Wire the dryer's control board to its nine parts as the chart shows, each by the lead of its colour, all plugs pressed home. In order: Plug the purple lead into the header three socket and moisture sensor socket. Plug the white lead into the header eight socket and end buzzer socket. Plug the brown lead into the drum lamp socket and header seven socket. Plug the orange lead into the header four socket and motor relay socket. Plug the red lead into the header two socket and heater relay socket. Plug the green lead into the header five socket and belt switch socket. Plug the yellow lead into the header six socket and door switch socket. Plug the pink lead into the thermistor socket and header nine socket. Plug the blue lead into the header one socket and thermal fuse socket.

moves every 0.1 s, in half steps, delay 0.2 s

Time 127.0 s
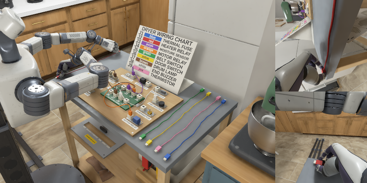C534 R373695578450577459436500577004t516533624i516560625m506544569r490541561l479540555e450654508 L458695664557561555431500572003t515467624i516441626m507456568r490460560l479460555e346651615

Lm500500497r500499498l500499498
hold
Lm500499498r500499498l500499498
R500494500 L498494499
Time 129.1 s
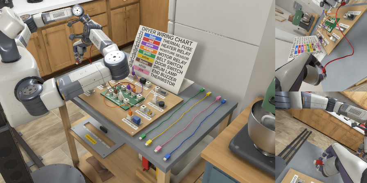C534 R417657556488599493434498575004t516533624i516559625m507545563r490543557l478542551e478621471 L434657622524594523430501571004t516467624i516441626m507455563r489457556l478458551e329624615

R606504445523498476500 L563508395474500527500e592476487
R606504445523498476500 L563508395475500525500e594484484
R606504445521498475500 L561510394475500525500e599492479
R608506446521498475500t501508498i501493498m500500499r500501500 L563510395475500525500e597496474
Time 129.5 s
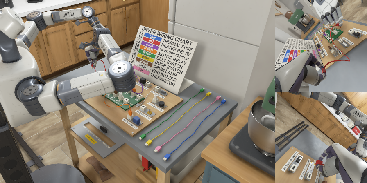C534 R438658546504600507433497574004t516533624i516559625m507545563r490543556l478542551e484623451 L444658602506600506430500571004t516467624i516441626m507455563r489457556l478458551e346619614

R608506446521498475500t501509497i501491497 L562510397475500525500e600502469
R606506445521498475500t501505499i501495499 L561510399475500525500e598506463
R606504445520498477500t500505499m500499502r500499501l501500501 L560510396475500525500e597510458
R606504445522498478500r500499502l501499502 L560510396475498525500
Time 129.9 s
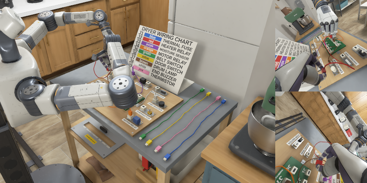C534 R460658536520595522431498573004t516533624i516560625m507545563r490543556l478542551e485627431 L456660581489599489430500571004t516467624i516441626m507455563r489457556l478458551e365618609

R608506446523500476500m500499503 L560512396475498525500e597538449
R607506448521500475500 L562512397475500525500e597554442
R607508448521498475500 L559518402476500523500e592560437
R607506448521498475500 L552524412479500521500
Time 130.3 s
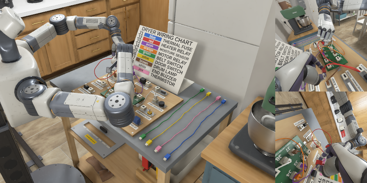C534 R481659526534587536430498572004t516533624i516560626m507544564r490542558l478541552e482634414 L467662560473592472429500571004t516467624i516441626m507455563r489457556l478458551e384622600

R604508446522498478500 L539540430484498516500e559556448
R596506451519500478500 L525556455490498510500
R580506460517500482500 L513566477494500506500
R556504474512500486500 L506562494
